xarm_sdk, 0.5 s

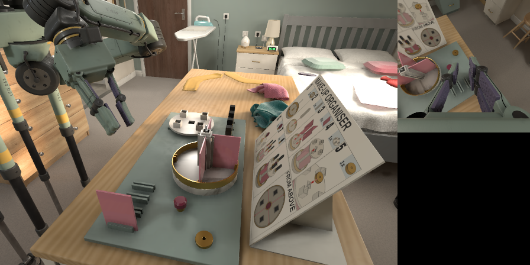R 644 -262 261, 59 -34 -73, -50 -86 -1, 22. Base. Camera 860 -587 458, -17 84 -52, 98 21 1
arm.set_servo_cartesian([643.8, -262.4, 261.3, -179.4, -42.9, -30.7])
arm.set_gripper_position(156)
base.move(0.0, 0.0, 0.0)

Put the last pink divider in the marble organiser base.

arm.set_servo_cartesian([616.4, -306.7, 214.3, -179.7, -42.7, -9.8])
